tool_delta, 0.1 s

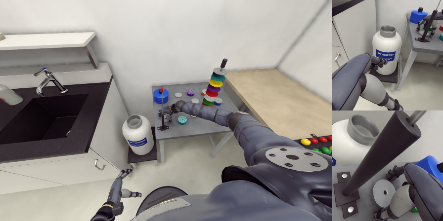R -6 681 517, -2 100 2, -79 -3 61, 81, tips 15 -1 124, 23 94 125, 6 95 125, -10 40 66, -22 39 60. L -151 626 91, 55 77 33, 52 0 -85, 96, tips 15 12 123, 21 -106 124, 4 -106 125, -13 -107 122, -28 -104 102. Base. Head -21 49. Camera 1135, 0 75 66, 100 0 0

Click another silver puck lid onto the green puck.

R500499503500500500476t500513500i500488500m500488500r500500500l500500500 L500500500 B500500500
